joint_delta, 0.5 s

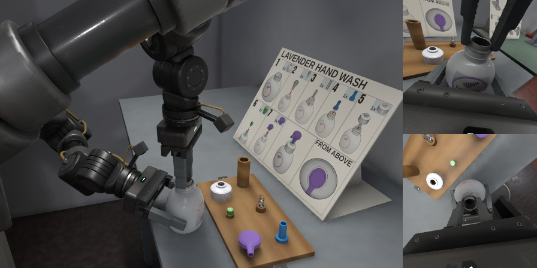R joints 121 15 -121 122 -56 14 -121, 435 -130 113, 0 0 -100, -73 -69 0, 30. L joints 41 13 -94 116 33 -47 -151, 439 -135 38, 63 -73 -26, -76 -65 0, 91. Torso joints 704. Base. Camera 145 -658 500, 48 76 -44, 85 -53 -1

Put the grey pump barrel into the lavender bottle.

R499500500501500498500512 L500500500499499500502491 B500500500
